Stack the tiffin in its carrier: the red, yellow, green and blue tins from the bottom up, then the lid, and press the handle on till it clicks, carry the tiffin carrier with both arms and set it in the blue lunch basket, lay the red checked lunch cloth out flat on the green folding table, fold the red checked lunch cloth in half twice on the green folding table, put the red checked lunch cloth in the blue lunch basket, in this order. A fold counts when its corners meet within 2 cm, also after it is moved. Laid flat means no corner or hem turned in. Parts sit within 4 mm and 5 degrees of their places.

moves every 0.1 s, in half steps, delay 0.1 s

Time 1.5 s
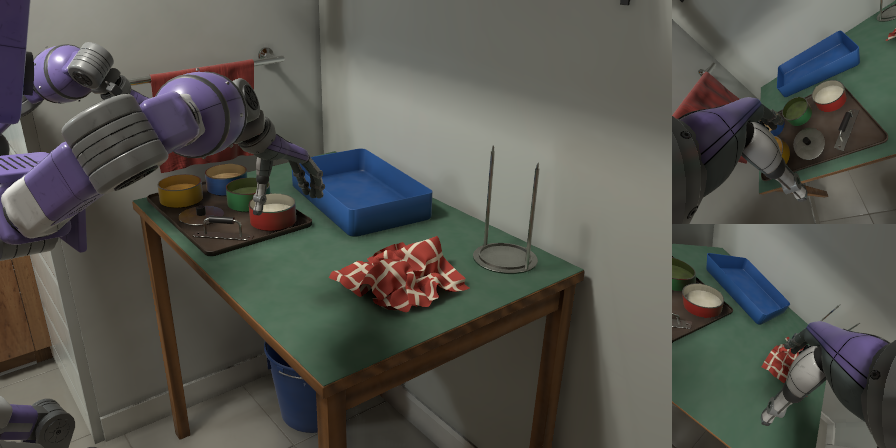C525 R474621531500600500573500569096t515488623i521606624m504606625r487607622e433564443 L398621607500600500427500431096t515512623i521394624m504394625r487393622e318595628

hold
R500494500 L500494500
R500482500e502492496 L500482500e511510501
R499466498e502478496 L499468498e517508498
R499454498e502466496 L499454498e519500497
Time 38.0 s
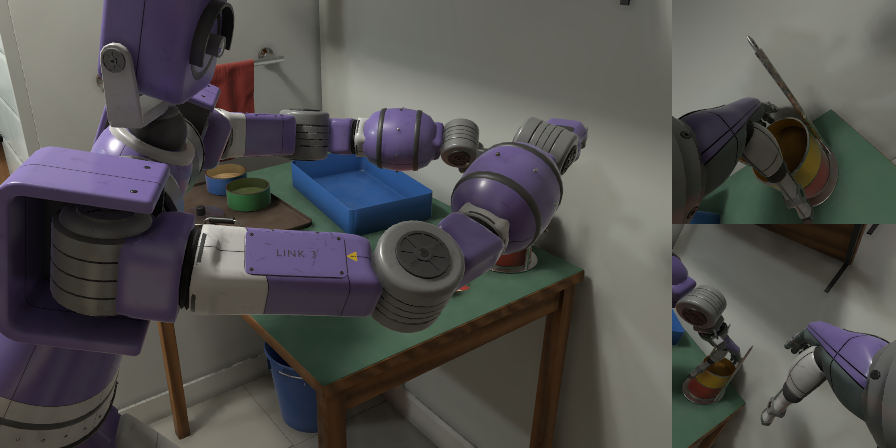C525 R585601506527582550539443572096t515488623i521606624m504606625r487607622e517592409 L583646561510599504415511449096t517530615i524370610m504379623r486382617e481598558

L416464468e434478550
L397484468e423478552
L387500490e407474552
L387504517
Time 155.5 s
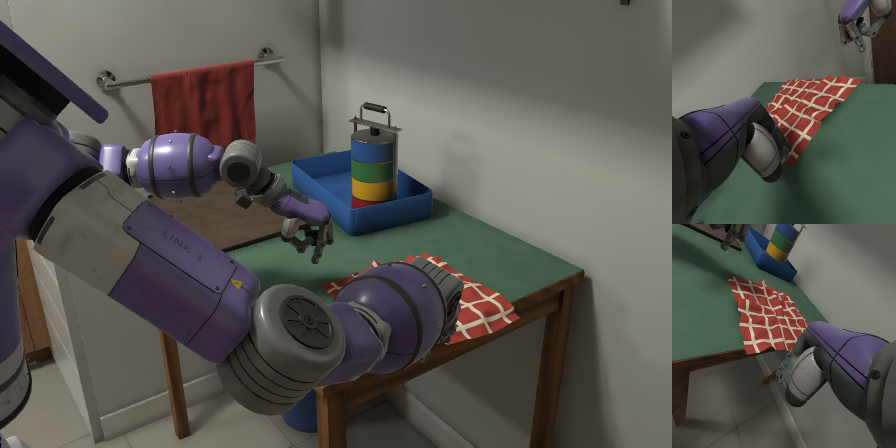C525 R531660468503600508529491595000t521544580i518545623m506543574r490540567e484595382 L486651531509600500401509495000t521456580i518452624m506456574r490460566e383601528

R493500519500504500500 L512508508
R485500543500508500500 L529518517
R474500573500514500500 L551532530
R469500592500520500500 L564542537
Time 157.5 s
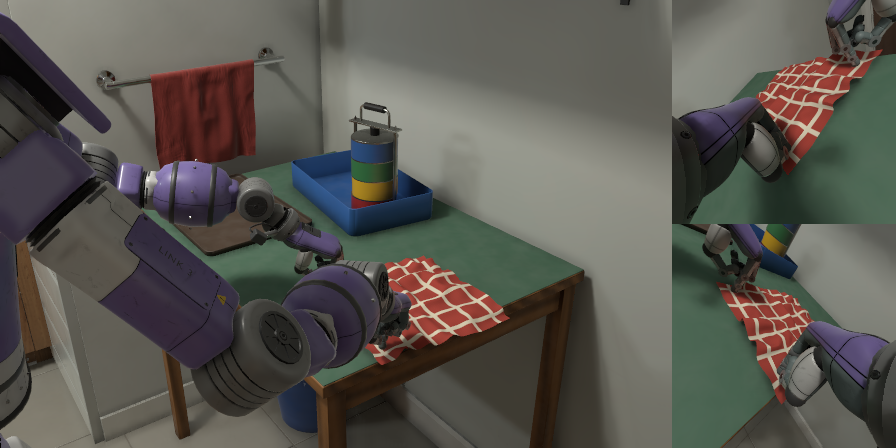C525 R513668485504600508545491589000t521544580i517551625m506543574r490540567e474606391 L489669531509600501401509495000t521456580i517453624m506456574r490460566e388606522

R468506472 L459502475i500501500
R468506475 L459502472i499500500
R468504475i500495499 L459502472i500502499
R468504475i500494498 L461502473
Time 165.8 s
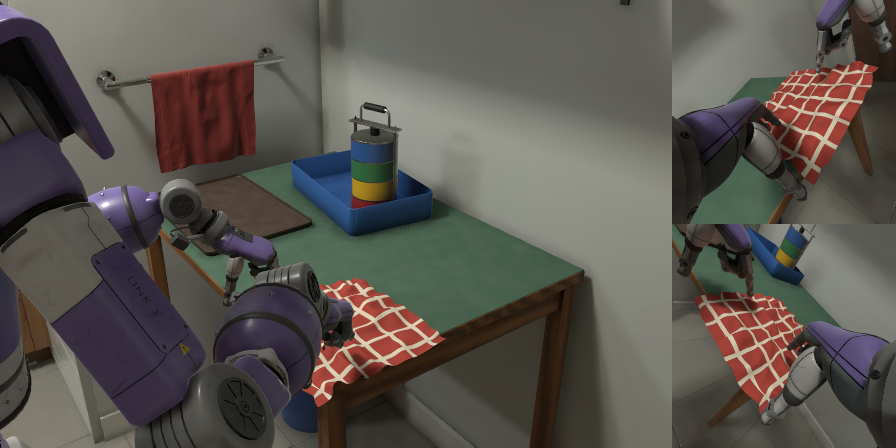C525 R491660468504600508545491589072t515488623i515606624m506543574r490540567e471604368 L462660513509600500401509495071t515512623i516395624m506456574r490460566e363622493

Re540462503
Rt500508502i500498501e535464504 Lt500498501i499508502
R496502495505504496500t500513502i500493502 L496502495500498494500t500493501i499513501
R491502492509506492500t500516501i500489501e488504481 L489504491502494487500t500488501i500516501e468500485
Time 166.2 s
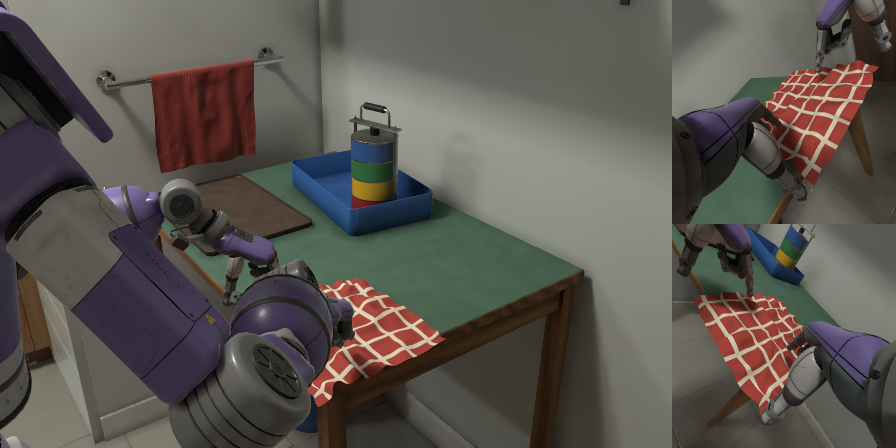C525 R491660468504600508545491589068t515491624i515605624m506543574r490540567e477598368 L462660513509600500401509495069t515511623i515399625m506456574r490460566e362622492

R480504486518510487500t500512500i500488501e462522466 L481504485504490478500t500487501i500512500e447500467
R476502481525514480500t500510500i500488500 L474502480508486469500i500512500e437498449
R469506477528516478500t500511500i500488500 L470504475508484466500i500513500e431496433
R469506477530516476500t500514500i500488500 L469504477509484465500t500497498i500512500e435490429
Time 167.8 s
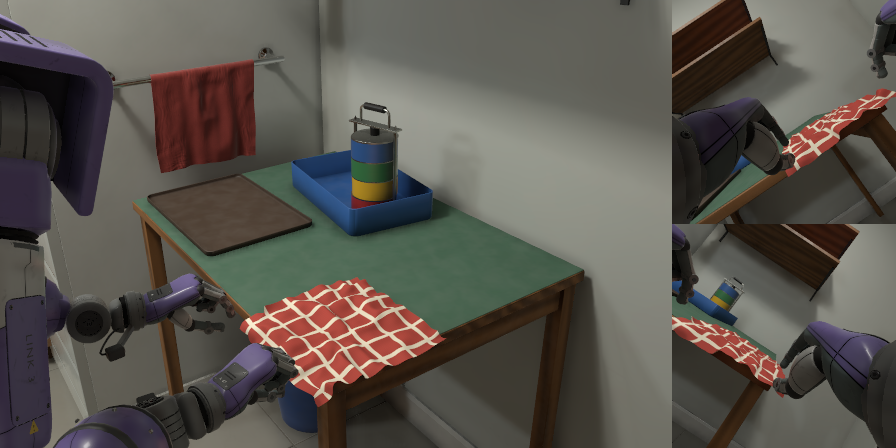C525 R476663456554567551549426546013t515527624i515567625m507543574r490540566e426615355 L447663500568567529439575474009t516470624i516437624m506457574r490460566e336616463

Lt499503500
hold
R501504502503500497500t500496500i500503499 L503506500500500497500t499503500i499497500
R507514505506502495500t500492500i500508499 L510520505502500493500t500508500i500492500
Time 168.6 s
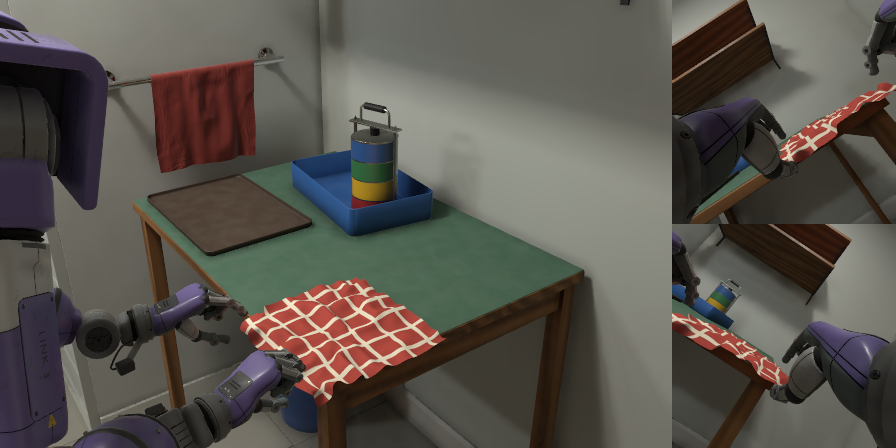C525 R479667459559560555544420541027t515518624i515576625m506543575r490540566e431618362 L452670502574559531446581476027t515482624i515424626m506457574r490460566e344620471

R533516522503500497500 L533518522
R537508524 L534508523
R531502520 L529500517
R519496513498500501500 L516488510
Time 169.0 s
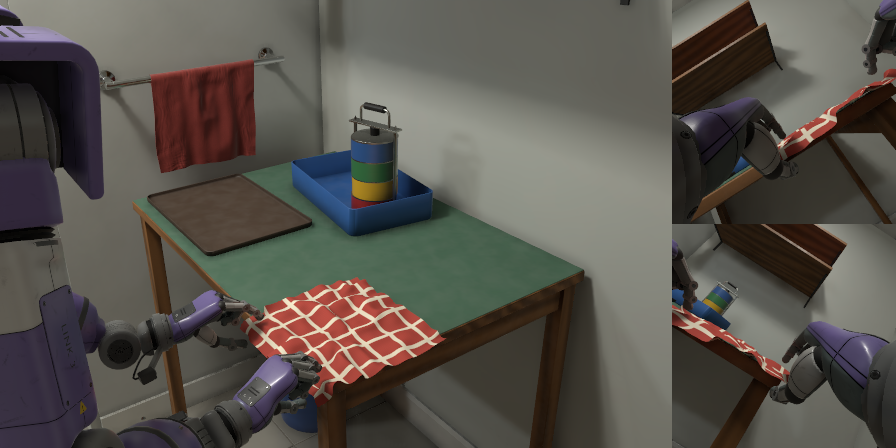C525 R486670463560557556541418539027t515517624i515576625m506543575r490540566e436620368 L458673507576557532448582478027t515483624i515424626m506457574r490460566e351623474

R510490505 L505478503
R503486500 L498474501
R500486500 L497478500
L499488498
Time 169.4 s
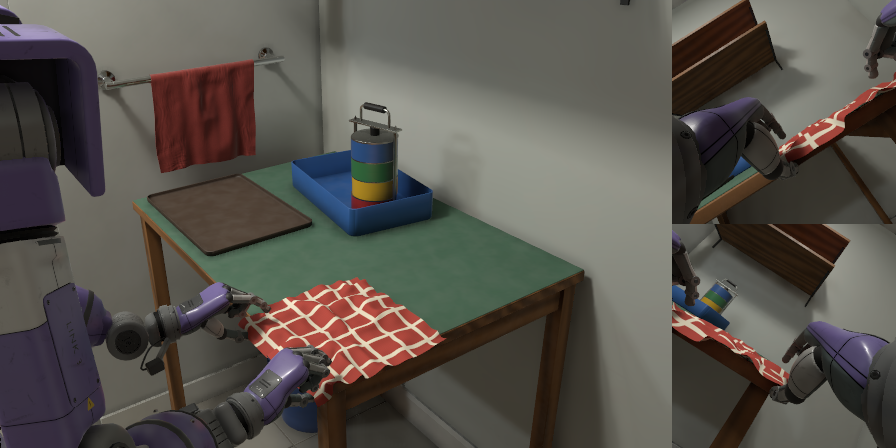C525 R488668464560557556542418539027t515517624i515576625m506543575r490540566e436619367 L459669508576557532448582477027t515483624i515424626m506457574r490460566e349622473

L499496498
hold
hold
R499502498t500505500i500495500 L499502498t500495500i500505500
R497502497 L496504498
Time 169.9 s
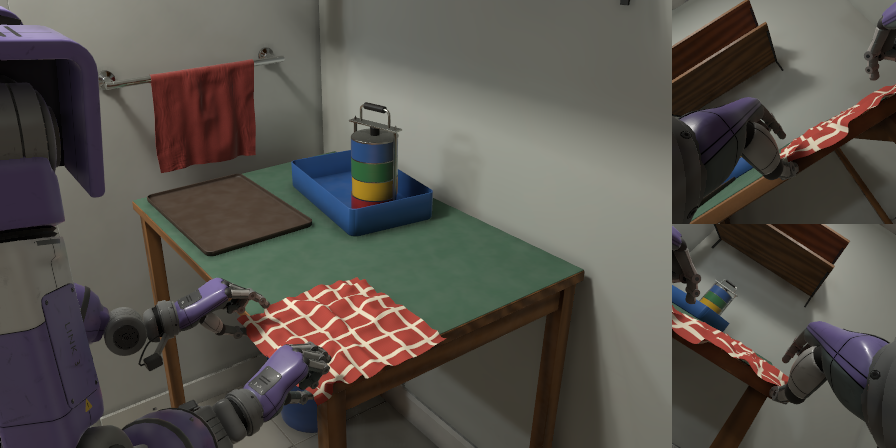C525 R488668464560557556542418539027t515517624i515576625m506543575r490540566e436619367 L459668507576557532447582477027t515483624i515424626m506457574r490460566e349622473

R497504497t500505500i500495500 L496504498t500495500i500505500
R497504497t500504500i500495500 L496504498t500496500i500506500
R497504497t500503500i499495500 L495504497t500496500
R497504497t500503500i500495500 L495504497i500506500
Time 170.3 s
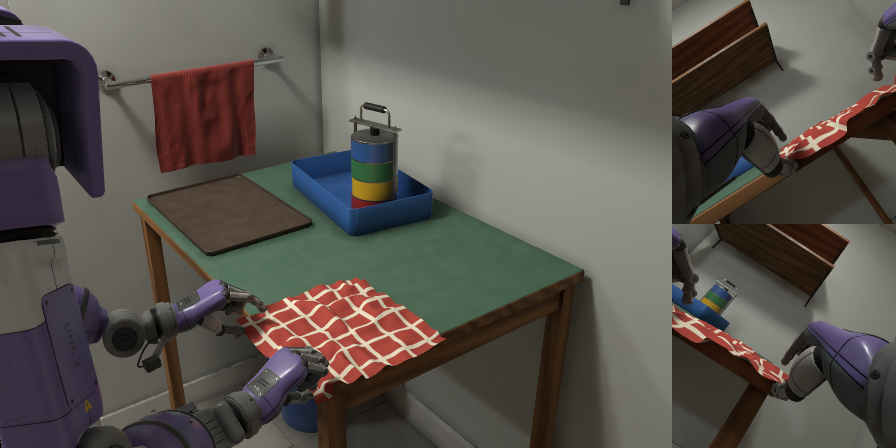C525 R487668464560557556542418539018t515523624i515569626m506543575r490540566e436619367 L458668507576557532448582477018t515477624i515431626m506457574r490460566e348622473

R497504497t500504500i500494500 L495504497t500496500i500506500
R496504498t500504500i500494500 L496504498t500496500i500506500
R496506498t500504500i500494500 L496506498t500496500i500506500
R497506497t500504500i501494500 L496504498t500496500i501506500
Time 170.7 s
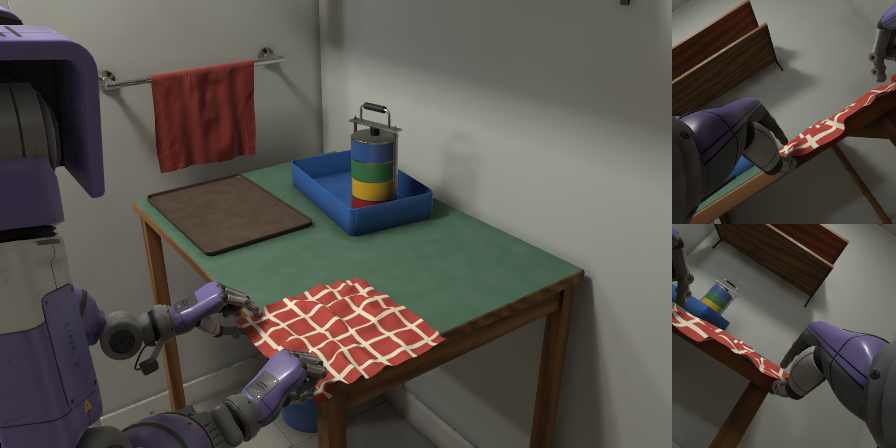C525 R486669463560557556542418539010t515527624i515563626m506543575r490540566e435619367 L457669506576557532448582477010t515472624i516438626m506457574r490460566e348622473

R497504497t500504500i501494500 L495504497t500496500i501506500
R497504497t500504500i501494500 L495504497t500496500i501506500
R497504497t500504500i501494500 L495504497t499496500i500506500
R497504497t500504500i501494499 L496504498t499496500i500505499
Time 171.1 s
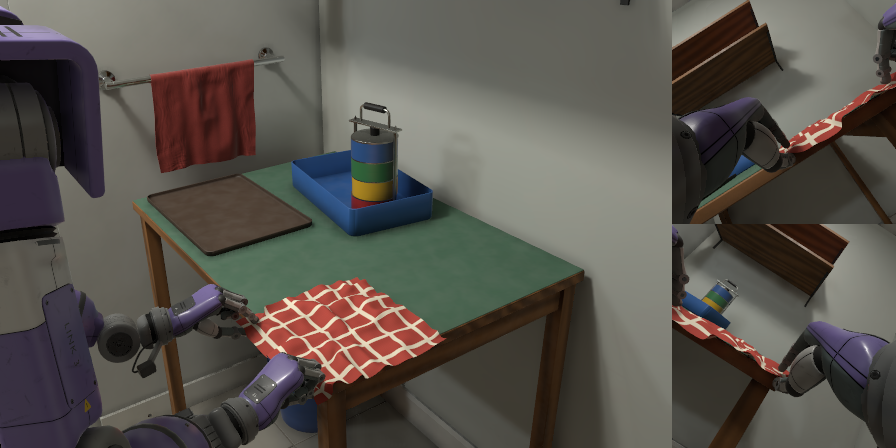C525 R486670463560557556542418539002t515532624i516556626m506543575r490540566e435619367 L456670506576557532448582477002t515467624i516445626m506457574r490460566e347622473

R497504497t500504500 L496504498t499495500i500504499
R496504498t500504500 L496504498t500495500i501505499
Rt500504500i500497499 L496502498t500495500
Rt500505500 Lt501494500
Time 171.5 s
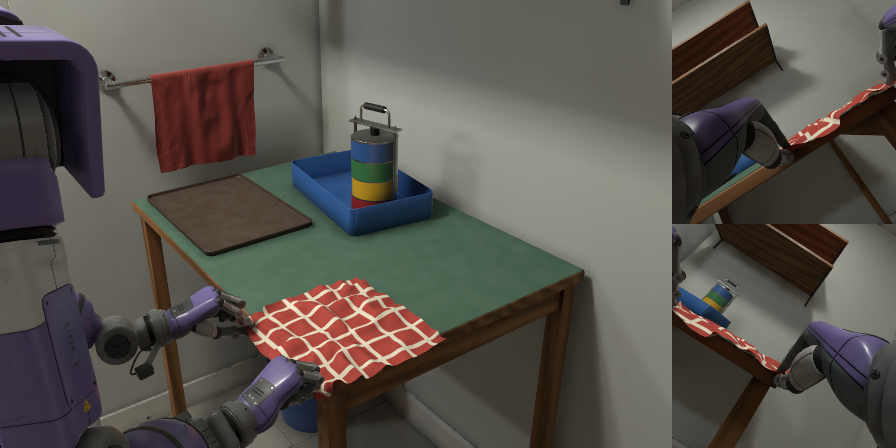C525 R485671462560557556542418539000t515536624i517551625m506543575r490540566e435619367 L455671505576557532447582477000t514464625i517449626m506457574r490460566e347621473

Rt500505500 Lt501493500i501504499
Rt500506500 Lt500492499
Rt500507499 Lt501492497i501506498
Rt500508499i500501500 Lt502484494i502515494m500500498r500500498
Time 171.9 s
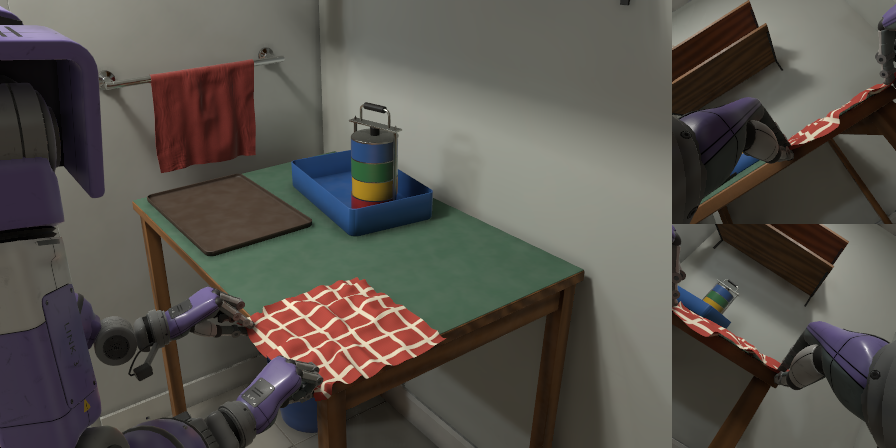C525 R485671462560557556542418539000t515538625i517552625m506543575r490540566e435619367 L455671505576557532447582477000t515461626i517447626m506457574r490460566e347621473

Rt501508497i501495498 Lt503477490i504523490m500500497r500500497
Rt502515494i503486495m500500497r500500497 Lt503474489i504525489m500500497
Rt503522491i504478491 Lm500500497r500500497
Rt503524490i504477490m500500497r500500497 Lm500500497r500500497
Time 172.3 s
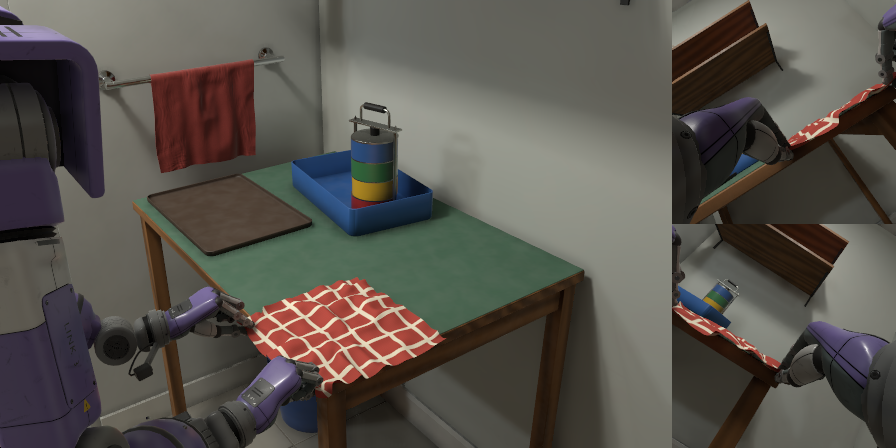C525 R485671462560557556542418539000t515540625i518553626m506543573r490540565e435619367 L455671505576557532447582477000t514462625i517448626m506457571r490460563e347621473

Rm500500497r500500497 Lm500500497
Rm500500497r500500497 Lm500500497r500500497
Rt505525490m500500497r500500497 Lm500500497
Rm500500497r500500497 Lm500500497r500499497
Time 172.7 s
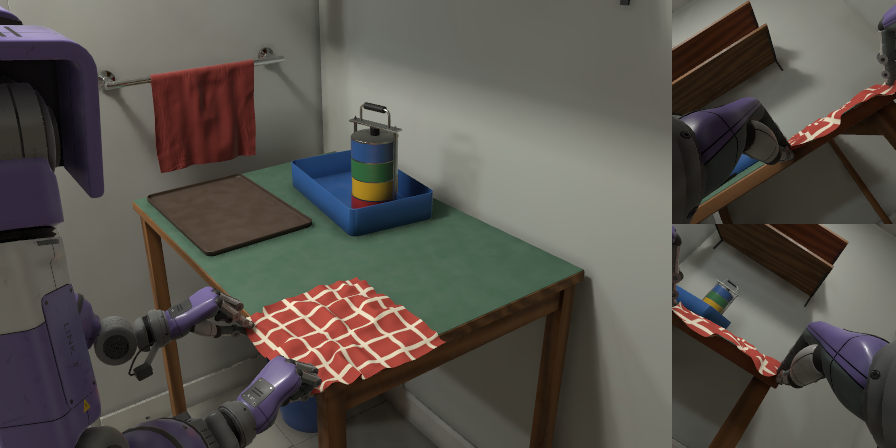C525 R485671462560557556542418539000t512540625i517549625m506543569r490540561e435619367 L455671505576557532448582477000t515462626i517449626m506456567r490460560e347621473

Rm500500497 Lm500500497
Rm500500497r500501497 Lr500499498
Rm500500497 Lm500499498r500499498
hold
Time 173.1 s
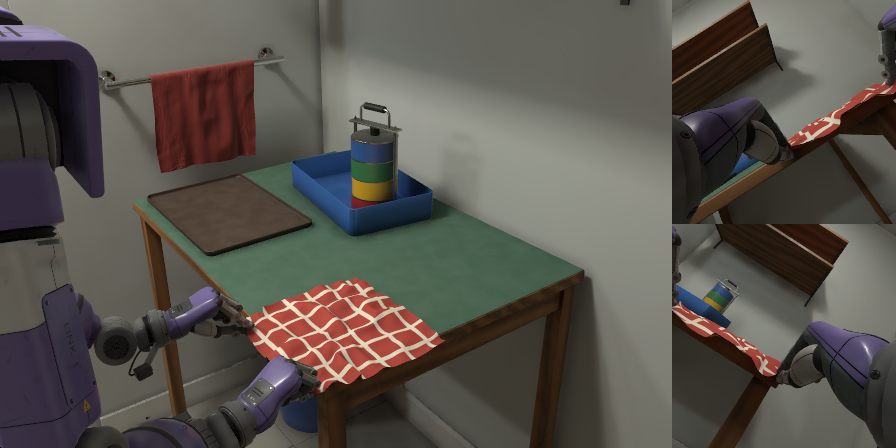C525 R485671462560557556542418539000t512540625i517549625m506544566r490541558e435619367 L455671505576557532448582477000t515462626i517449626m506456564r490459557e347621473

Rm500501498r500501499 Lm500499499r499499499e502502485
Le508502469
Rm500501499r500501499 Lr500499500e511502461
Rr500501499 Le514500461
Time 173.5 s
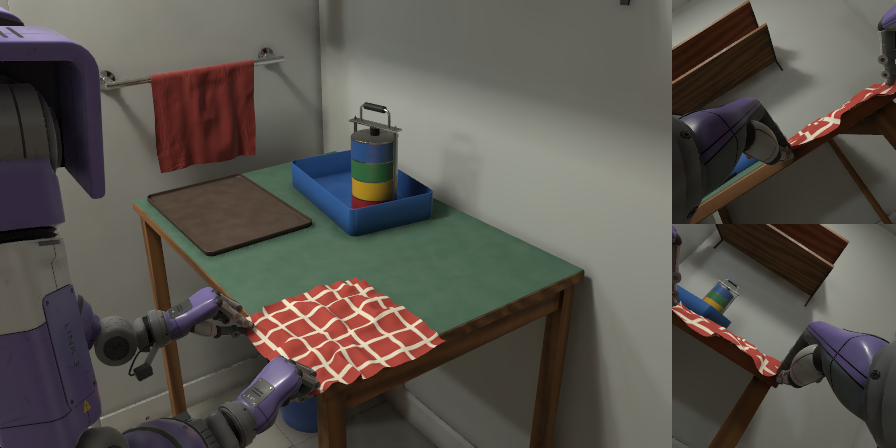C525 R485671462560557556542418539000t512540625i517549625m506544563r490542556e435620367 L455671505576557532448582478000t515462626i517449626m506455563r489458556e348622468

Le515500463
Le516498464
R499498498497500503500 L499498498498500504500
R496494495492500509500e481496485 L497494497496500511500
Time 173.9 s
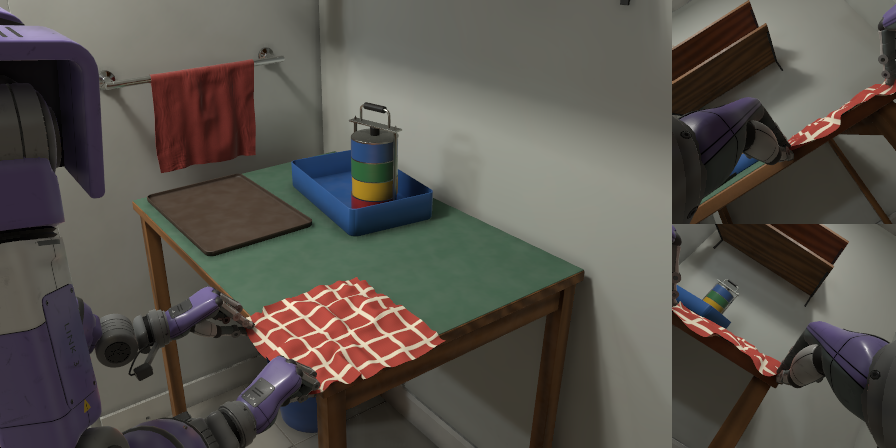C525 R485671462560558556542418539000t512540625i517549625m506545563r490543555e435619367 L455671505575557532447582477000t515462626i517449626m506455563r490457556e351621461

R493488492485502516500 L493488495492500521500
R491482492479502524500 L491480492488500529500
R489476491476500527500 L489474491487500533500
R486470491479500524500 L488472489487498530500
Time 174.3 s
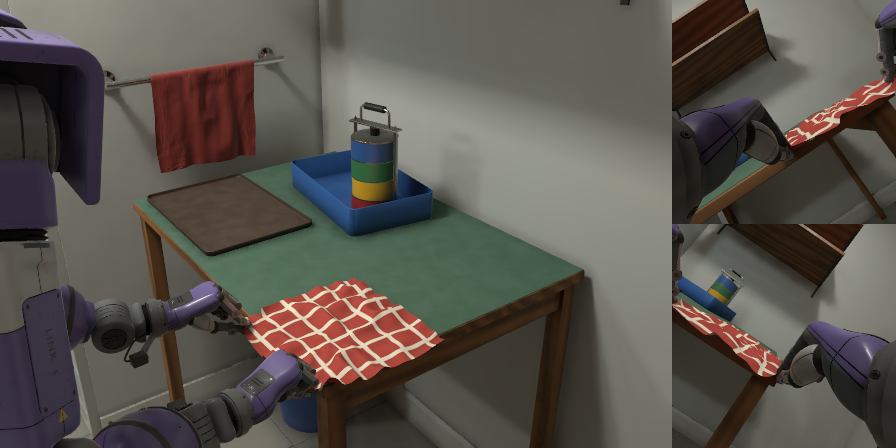C525 R484669461554569549551428547000t512541625i517549625m506545563r490543555e429618362 L454669504567568528437573473000t515462626i517449626m506455563r490457556e346620460

R489466491480502523500e479492479 L486470491487498530500
R488464492480504526500e546484467 L486468491485498532500e475494517
R485464489475502530500 L488464489484498536500e481498527
R481468487472502532500 L486464491484496536500e492502534
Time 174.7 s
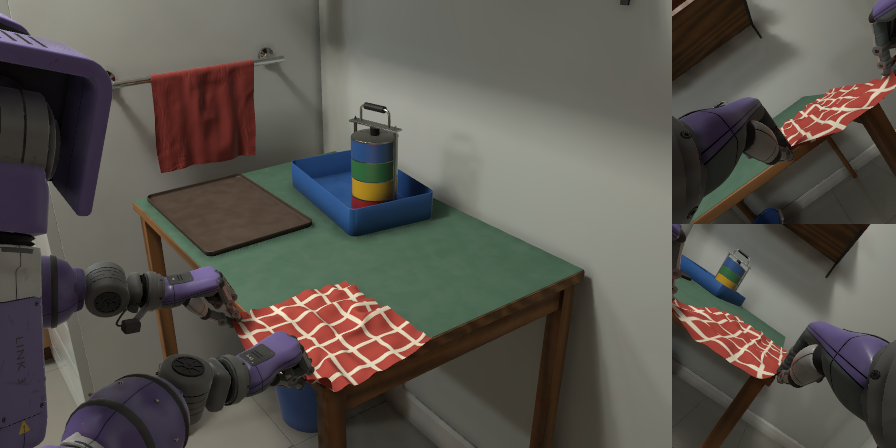C525 R481663459541583537563445555000t512541625i517550625m506545563r490543555e425616358 L450663502550584521423554466000t515462626i517449626m506455563r490457556e340618461

R479468489471502534500 L485462489482496537500e501506550
R481466490471502534500 L485462489482496537500e511510567
R482464489472502532500 L485464489482498537500e526512563
R484466488472502532500 L485468489483498539500e543516542
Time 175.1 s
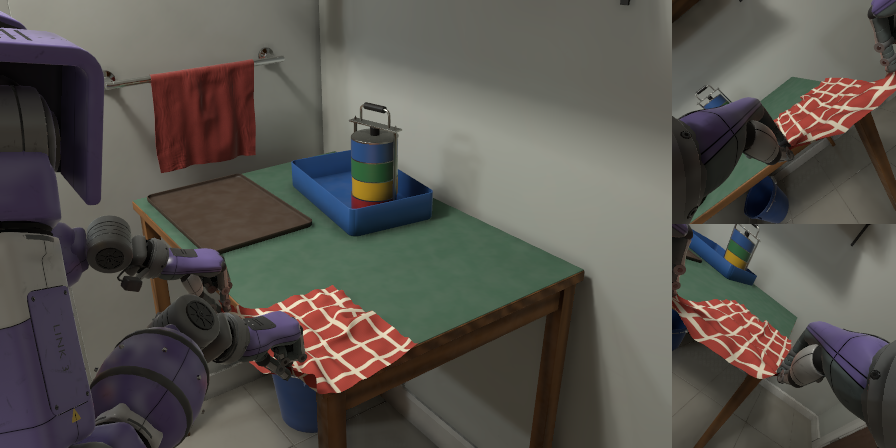C525 R476655455518597517574475563000t510543624i517549625m506545563r490543555e442613357 L446655499523597510413525458000t515462626i517449626m506455563r490457556e341619473

R484464488474502534500 L485466489483498539500
R485466489474504534500 L487466488482496540500e568520528
R486466491474504531500 L488466489481496538500e572516546
R485468492474504531500 L486468491482498537500e575512546
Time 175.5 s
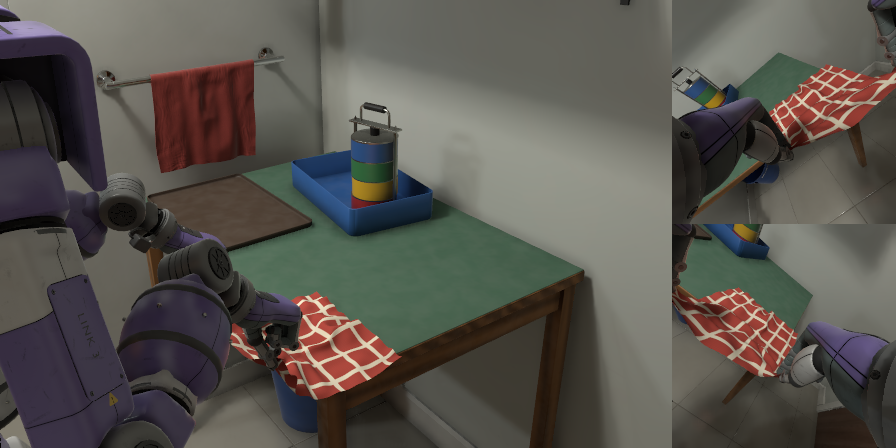C525 R472648452496600498577504563000t509544624i517549625m506545563r490543555e450614364 L442648496497600498411496455000t515462626i517449626m506455563r490457556e353623481

R486470491475504530500 L486470491484498536500e572506543
R491474492480504523500 L491476492487498528500e560502535
R493482495485502516500 L495482494492498521500e545498530
R496494498 L497494497495500512500
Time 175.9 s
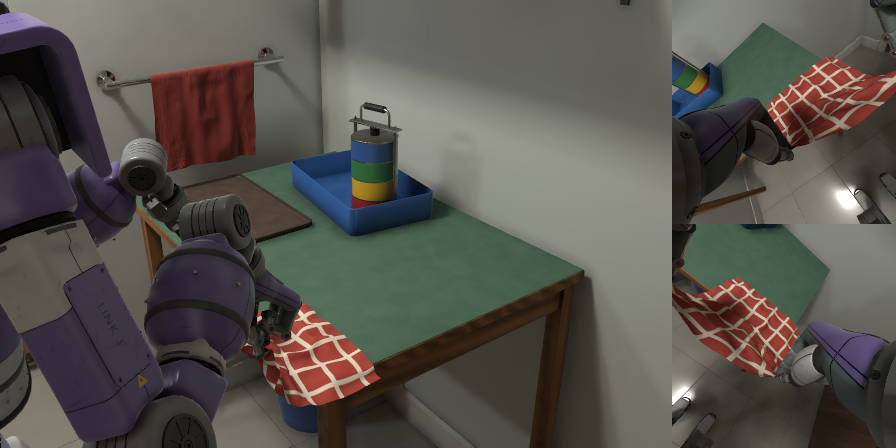C525 R468642449478596483576528559000t509544624i517549625m506545563r490543555e454616373 L439642494476596487415473455000t515462626i517449626m506455563r490457556e365623488

hold
R500500500 L500500500498500501500
hold
hold
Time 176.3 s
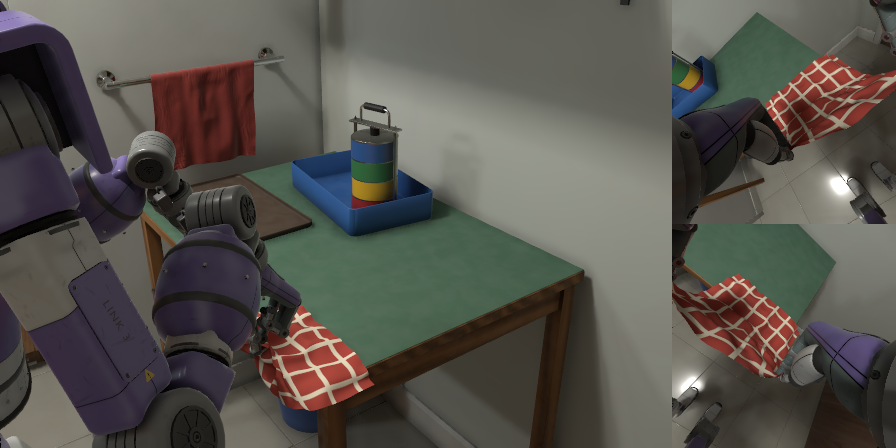C525 R468641449476595481575530559000t509544624i517549625m506545563r490543555e455616374 L439641494472595486416469455000t515462626i517449626m506455563r490457556e366623489

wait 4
R511486506502500499500 L509486508500500497500
R522468513503500497500 L522468516503500495500
R537448521505500493500 L534448523503500492500
R545436527506500492500 L542436530505500490500e555486550
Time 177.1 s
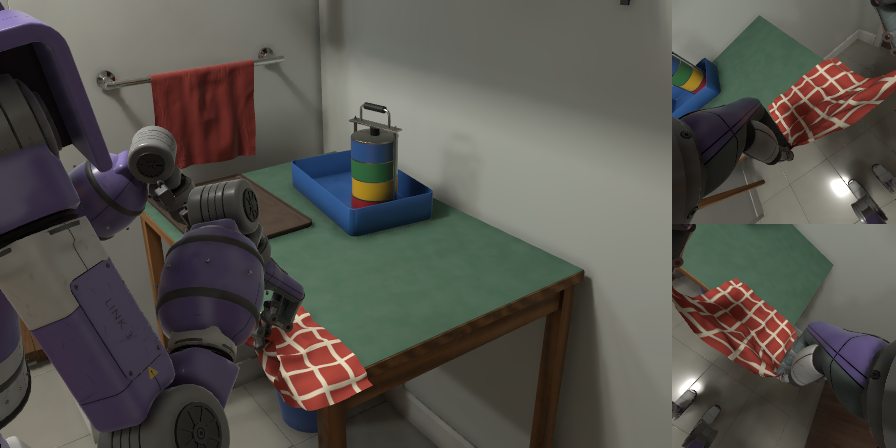C525 R471637451478596482575529559000t509544624i517549625m506545563r490543555e458615378 L442637496475596487415472455000t515462626i517449626m506455563r490457556e371623491

R549430529508500491500 L546430534505500490500e560480559
R548430530508500491500 L547430536506500489500e559472568
R548430530508500491500 L548432533506500489500e553462578
R548432530508500491500e553466536 L546432531506500489500e547452587
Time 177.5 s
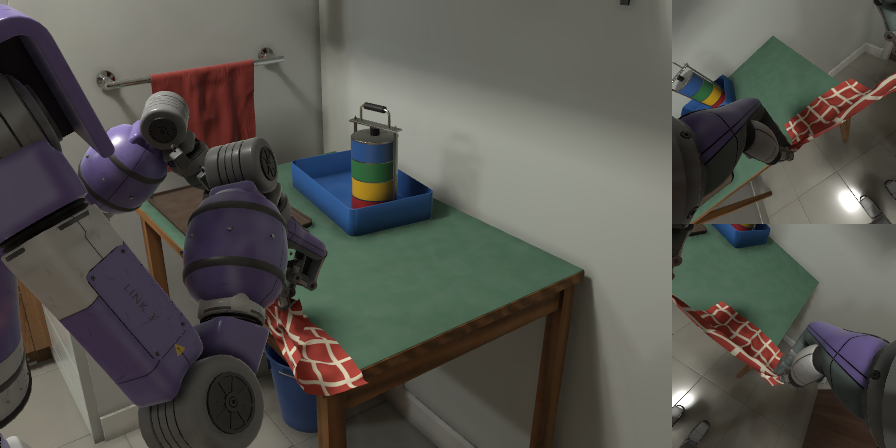C525 R481623457484598488577520560000t509544624i517549625m506545563r490543555e466611387 L451623503482598491413480454000t515462626i517449626m506455563r490457556e383617505

R546434528506500489500e564452521 L543434531504500489500e544452571
R545436527506500489500e567442510 L544436528504500489500e544458550
R545438527508500491500e566436506 L545438530505500488500e545462535
R545440527508500491500e559436504 L546440528505500488500e540458537
